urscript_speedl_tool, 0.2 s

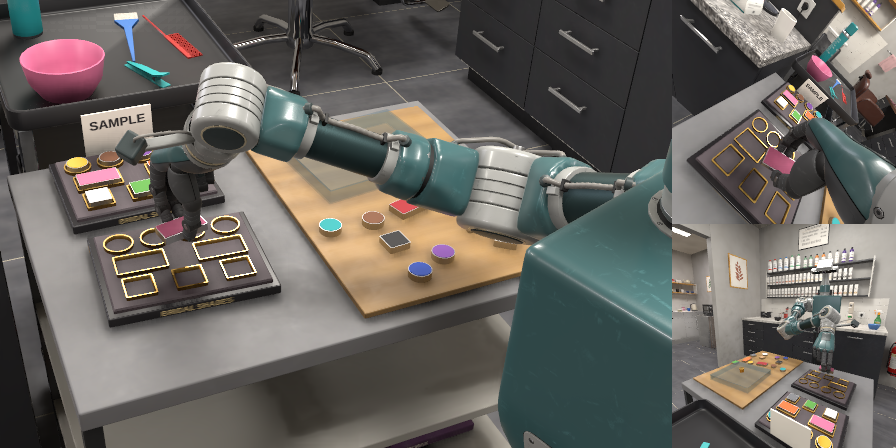R -162 650 924, 0 100 -1, -56 1 83, 25, tips 15 27 124, 23 67 125, 6 67 125, -10 42 56, -22 42 51. Camera 734, 2 57 82, 100 -4 0

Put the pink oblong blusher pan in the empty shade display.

speedl(in_tool([0.132, 0.068, 0.025, 0.00, 0.00, 0.61]), a=5)
rq_move(227)
set_thumb([0.000, 0.000, 0.000])
set_index([0.000, 0.000, 0.000])
set_middle([0.000, 0.000, 0.000])
set_ring([0.000, 0.000, 0.000])
set_little([0.000, 0.000, 0.000])
